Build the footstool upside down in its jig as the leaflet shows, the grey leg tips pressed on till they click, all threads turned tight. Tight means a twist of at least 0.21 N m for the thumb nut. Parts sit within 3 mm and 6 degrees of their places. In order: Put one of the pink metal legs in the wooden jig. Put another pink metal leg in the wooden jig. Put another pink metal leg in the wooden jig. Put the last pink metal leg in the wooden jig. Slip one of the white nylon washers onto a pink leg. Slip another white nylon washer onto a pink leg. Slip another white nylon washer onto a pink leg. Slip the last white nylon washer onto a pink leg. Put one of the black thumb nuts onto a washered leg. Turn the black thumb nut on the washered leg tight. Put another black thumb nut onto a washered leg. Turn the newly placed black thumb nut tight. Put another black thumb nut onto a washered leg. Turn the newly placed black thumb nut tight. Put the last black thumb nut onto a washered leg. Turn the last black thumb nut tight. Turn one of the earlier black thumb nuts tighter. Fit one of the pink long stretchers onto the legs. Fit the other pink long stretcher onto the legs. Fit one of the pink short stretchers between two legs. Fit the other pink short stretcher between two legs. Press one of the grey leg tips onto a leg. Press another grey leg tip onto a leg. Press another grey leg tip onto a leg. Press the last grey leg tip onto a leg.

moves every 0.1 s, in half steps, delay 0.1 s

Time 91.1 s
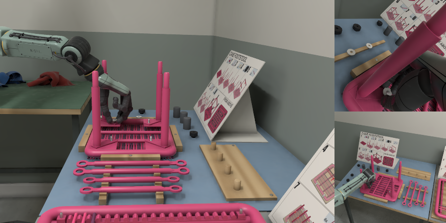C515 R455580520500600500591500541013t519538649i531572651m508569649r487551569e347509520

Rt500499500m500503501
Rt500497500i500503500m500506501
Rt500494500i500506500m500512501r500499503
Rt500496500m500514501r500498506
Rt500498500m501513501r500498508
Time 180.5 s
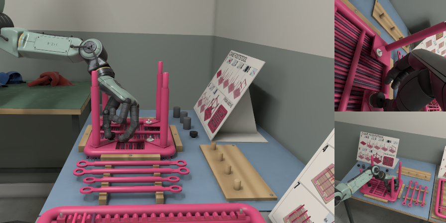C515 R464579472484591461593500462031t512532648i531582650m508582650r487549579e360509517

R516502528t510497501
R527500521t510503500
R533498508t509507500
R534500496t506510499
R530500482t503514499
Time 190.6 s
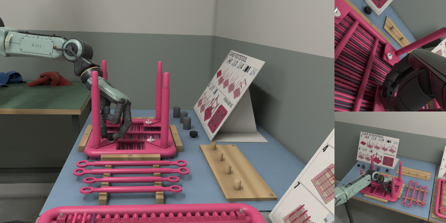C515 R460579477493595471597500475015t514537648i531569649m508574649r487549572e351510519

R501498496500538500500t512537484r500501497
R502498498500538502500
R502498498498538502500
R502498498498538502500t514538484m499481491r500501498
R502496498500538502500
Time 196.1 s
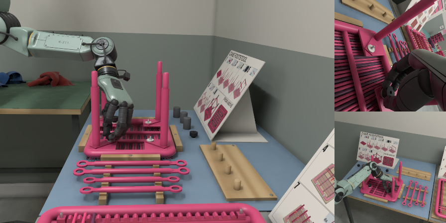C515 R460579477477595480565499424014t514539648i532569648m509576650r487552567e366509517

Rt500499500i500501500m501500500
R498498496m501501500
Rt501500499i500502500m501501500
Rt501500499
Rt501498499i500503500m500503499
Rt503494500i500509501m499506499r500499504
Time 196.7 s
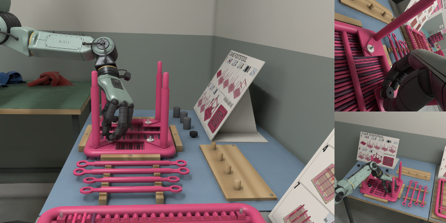C515 R460579477477595480564500423020t513535648i532571648m510578651r487552567e366509517

R498500498500500500500t505492501i500514502m499508500r500498506
Rt505495501i499514501m499504500r500499507
Rt503499501i498505501m499500500r500499507
Ri498499501r500499506
Rt501501500i499497500r500499505
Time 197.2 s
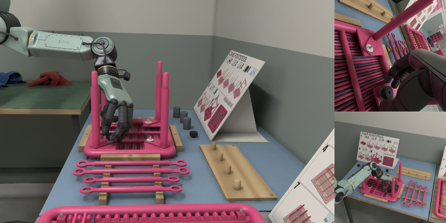C515 R460579476477595480564499423037t518528648i532586649m509584650r487550575e366509517

Ri500498500r500499503
hold
R500498500
R500486502
R500474502t500498500i500502500m500502500
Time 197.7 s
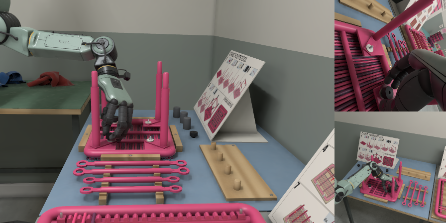C515 R460579477477595480564500423034t519529648i531583650m508583650r487548580e366509517

R507472505502496500500
R517474510504494500500
R537476522506488497500
R556476531505484495500
R571478540507480495500
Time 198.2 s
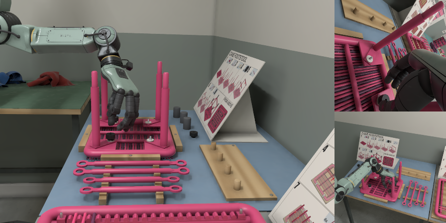C515 R466571480480596481569501428038t519527648i531585650m508585650r487548580e367509517

R582482544507478493500
R584484546509478493500
R583486548511478493500
R582488546511478493500
R582490546511478493500
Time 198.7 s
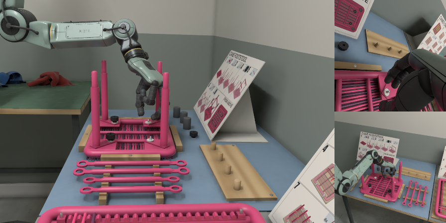C515 R488567493488598486583502444038t519527648i531585650m508585650r487548580e380506517

R584494546511478493500
R584502546511478493500
R584514542511478493500
R581526536511480493500
R568540526511484493500
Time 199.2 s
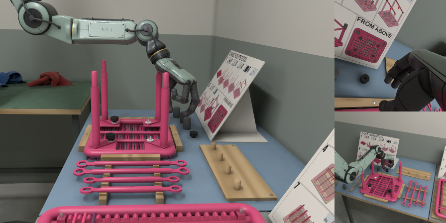C515 R512568506495600494593502462038t519527648i531585650m508585650r487548580e397500518

R553548518509486493500
R531546510507490493500
R515538504505494495500
R504524501
hold
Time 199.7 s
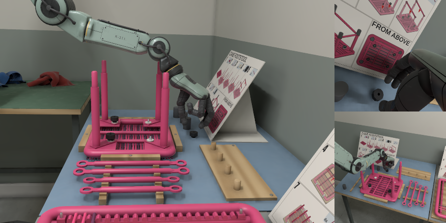C515 R522579510499600500596501472038t519527648i531585650m508585650r487548580e411493517

hold
hold
hold
R500512504
R501522510502498500500
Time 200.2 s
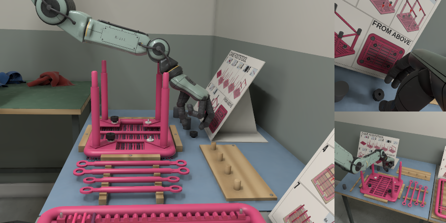C515 R522580510500600500596500471038t519527648i531585650m508585650r487548580e411492517

R503526510
R503526506
R500524502
R498520500
R500510500
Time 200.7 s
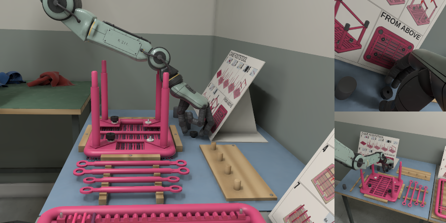C515 R523587512500600501596500472038t519527648i531585650m508585650r487548580e416489517

hold
hold
Rt500501500i500498500m500498500
Rt500504500i500495500m500495500
hold
Rt500504500i500495500m500495500
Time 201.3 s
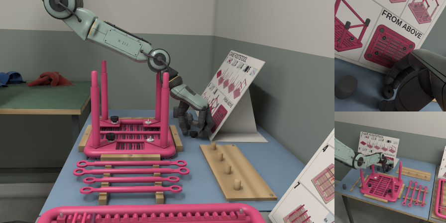C515 R523588512500600501596500472033t519529648i531582650m508582650r487548580e417488517

Rt500503500i500495500m500495500
Rt500503500i500495500m500495500
Rt500503500i500495500m500495500
Rt500503500i500495500m500495500
Rt500499500i500494500m500495500
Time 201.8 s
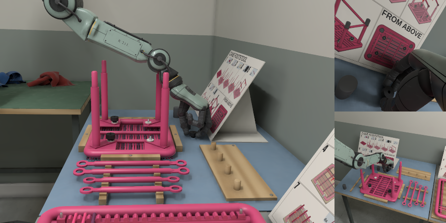C515 R523588512500600501596500472022t519533648i531575650m508575650r487548580e417488517

Rt500501500i500499500m500499500
Rt501506499i499498499m500499499r500500498
Rt501512497i499498498m500498498r500500496
Rt501512497i499496498
Ri499494498m499495498r500500496
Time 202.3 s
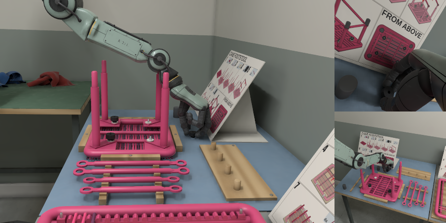C515 R523588512500600501596500472020t519535648i531574650m508574650r487548577e417488517

R500500500r500500497
Rr500500497
Rr500501497
R500498500
R500482500r500501497
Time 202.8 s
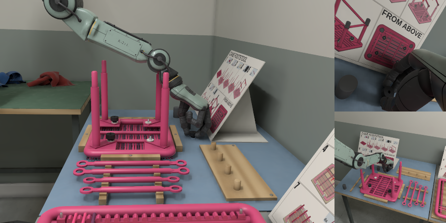C515 R523588512500600501596500472019t519535648i531574650m508573650r487549572e417488517

R498464500
R492450501498498500500r500501497
R486444502
R480444504500498500500
R465452508500496500500r500502499
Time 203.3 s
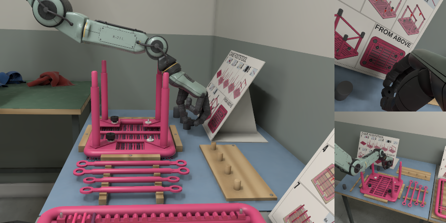C515 R521576512500600500596500473019t519535648i531574650m508573650r487550568e409494517

R445464513500494500500
R424478518500494502500
R410488519500492502500
R404494520500492502500
R406496520502492502500
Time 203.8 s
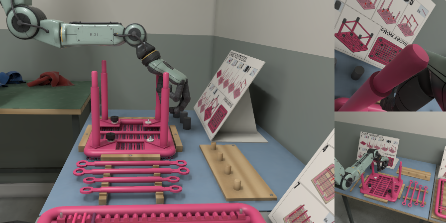C515 R502568516501600500598499479019t519535648i531574650m508573650r487552568e388504518

R418502518500492502500
R435512514500494502500
R459522509
R480526504500498500500
R494516503
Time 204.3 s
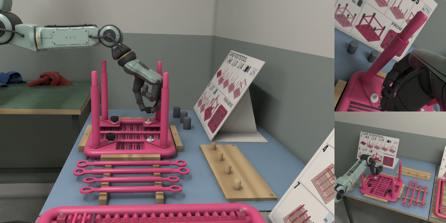C515 R484570520501600500599499484019t519535648i531574650m508573650r487552568e368509518

hold
hold
R500502500
R501510506
R501516512
R501516512
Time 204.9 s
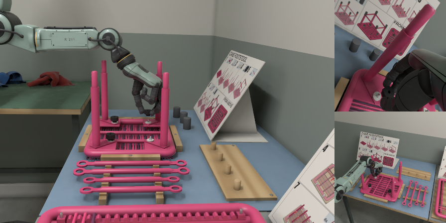C515 R484573521501600500599499484019t519535648i531574650m508573650r487552568e367509518

R501514508
R500512504
R500510500
R500510500
R500510500500502500500
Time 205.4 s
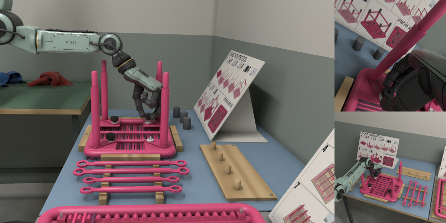C515 R484577522500600500599500484019t519535648i531574650m508573650r487552568e368509519

R500504500500514500500t500510498
R500500500500526500500
R500500500500530500500
R500500500500532500500
R500500500500532500500
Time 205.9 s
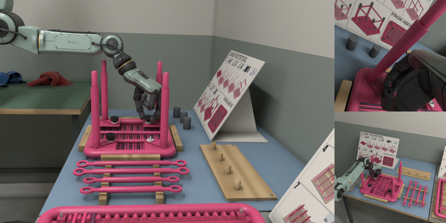C515 R484578523500600500595500469019t518535648i531573650m508573650r487552568e369509519

R500500500500532500500
R500500500500532500500
R500500500498528500500
R500500500498518502500
hold
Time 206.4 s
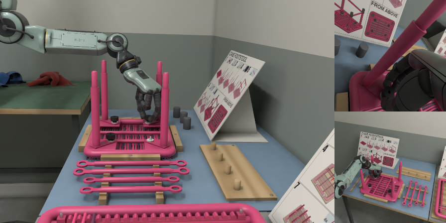C515 R484578523501600500582499442019t518535648i531573650m508573650r487552568e373508521

R498500500500500500500
hold
Rt501507499i499496499m500496499
Rt500502500i500498500m500499500
Rt500499500i500501500m500500499
Rm500501500
Rt500499500
Rt500499500i500501500m500501500
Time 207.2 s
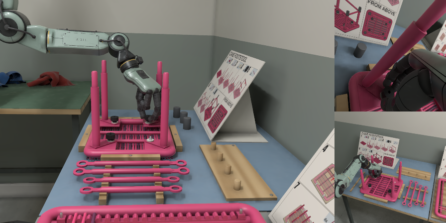C515 R484578523500600500580500440022t518534649i531575650m508575650r487552568e373508522

Rt500496500i500503500m500503500
Rt501495500i500508500m500508500r500498503
Rt501496500m500506500r500497507
Rt501499500i500504500r500497508
Rt501501500r500498508
Rr500499505
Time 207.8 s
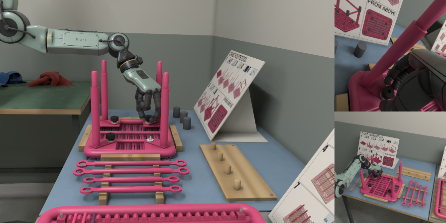C515 R484578523500600500580500440034t518529649i531582650m508582650r487549574e373508522

Rr500500504
hold
hold
R500486500
R500474498502500500500
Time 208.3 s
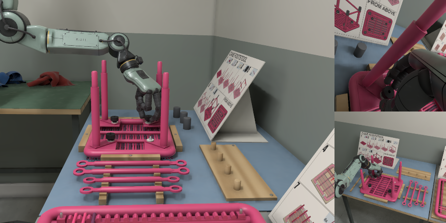C515 R484578523500600500580500440033t519530649i531582650m508582650r487549580e373508522

R500478498506498497500
R498490498511494493500
R498496496519490488500
R495498495524488485500
R495498493526486483500
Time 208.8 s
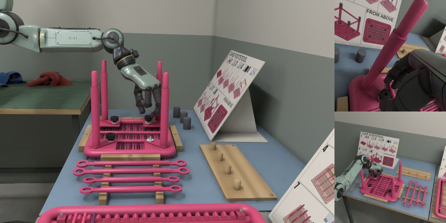C515 R484574523507599511583501445033t519530649i531582650m508582650r487549580e368509520

R495498493526486483500
R497500494524488485500
R497502494521490489500
R498502496511494493500
hold
